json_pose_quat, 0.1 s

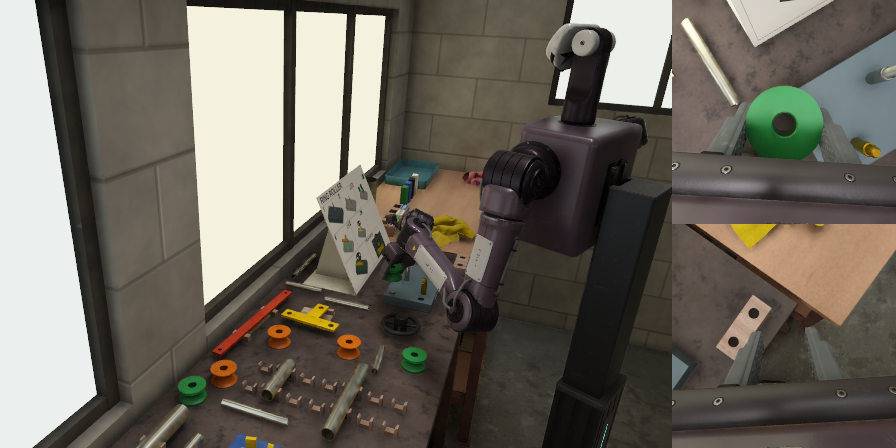R 407 -381 183, 43 -19 -88, -42 -91 -1, 39. L 460 93 118, 43 -8 -90, -18 -98 0, 59. Base. Camera -395 1213 822, 65 -66 -37, -70 -71 4
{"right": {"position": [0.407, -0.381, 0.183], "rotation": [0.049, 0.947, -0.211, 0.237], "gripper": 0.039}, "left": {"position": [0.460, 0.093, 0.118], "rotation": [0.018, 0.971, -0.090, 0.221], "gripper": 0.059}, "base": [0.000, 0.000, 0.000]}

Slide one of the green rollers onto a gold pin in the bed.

{"left": {"position": [0.461, 0.037, 0.123], "rotation": [0.035, 0.962, -0.158, 0.220], "gripper": 0.049}}
